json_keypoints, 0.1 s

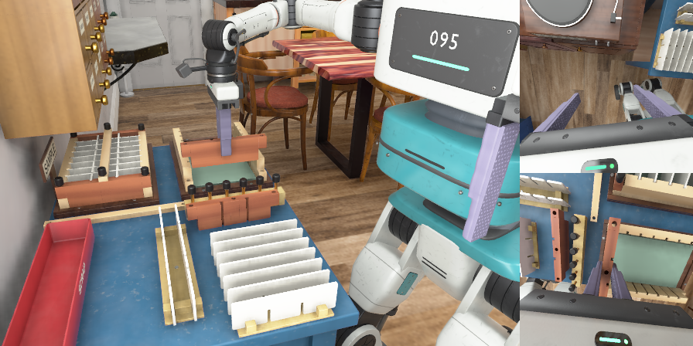R 313 -418 856, 0 0 -100, -22 -97 0, 20. L 330 290 1029, 0 0 -100, 0 -100 0, 128. Base. Camera 676 406 1263, -43 -77 -47, -87 49 0
{"right": {"points": [313.6, -418.2, 976.3, 317.8, -399.0, 856.2, 308.9, -437.8, 856.3]}, "left": {"points": [330.3, 289.8, 1149.2, 330.3, 215.8, 1029.1, 330.3, 363.8, 1029.2]}, "base": [0.0, 0.0, 0.000]}

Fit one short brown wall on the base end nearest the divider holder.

{"right": {"points": [312.7, -417.7, 972.3, 315.7, -404.0, 852.3, 309.3, -431.9, 852.3]}, "left": {"points": [330.2, 289.9, 1149.2, 330.2, 215.9, 1029.2, 330.2, 363.9, 1029.2]}, "base": [-0.1, 0.0, 0.000]}
